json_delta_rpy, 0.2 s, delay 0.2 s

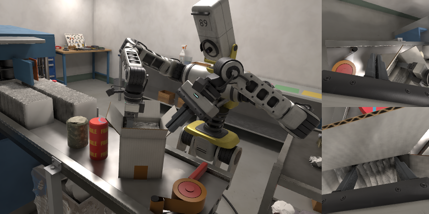R 502 -94 148, 5 -5 -100, -69 -72 0, 80. L 573 149 275, 46 -41 -79, -21 -91 36, 3. Base. Camera 1035 467 541, -74 -58 -36, -64 76 10

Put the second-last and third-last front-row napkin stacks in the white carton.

{"right": {"position": {"x": 0.1, "y": 0.1, "z": -1.3}, "grip": 0.86}, "left": {"grip": 0.06}}
